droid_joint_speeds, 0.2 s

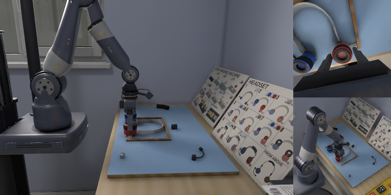R joints -5 29 116 0 35 5, 375 28 64, 0 0 -100, 0 -100 0, 69. Torso joints 494. Base. Camera 396 -834 409, 6 97 -25, 100 -6 1

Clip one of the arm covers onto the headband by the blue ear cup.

[0.00, -0.15, -0.02, 0.00, 0.16, 0.00, 0.37, 0.002, 0.000, 0.000, 0.00]
